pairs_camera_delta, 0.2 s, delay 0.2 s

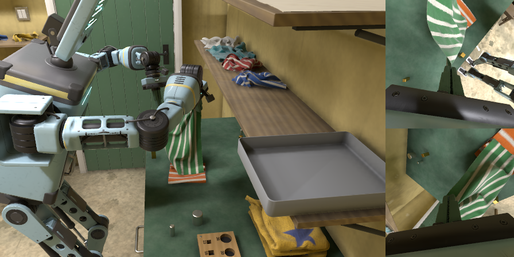R 26 -85 1291, 15 54 83, -52 76 -39, 2. L -158 -116 1439, 18 98 9, -82 20 -54, 2. Base. Camera 1600, 0 -88 -47

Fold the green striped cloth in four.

R: position x=-1 y=+0 z=+0 rotation rx=+0.0 ry=-0.4 rz=-0.2 grip=-1 | L: position x=+0 y=+0 z=+0 rotation rx=+0.0 ry=-0.1 rz=+0.0 grip=-1
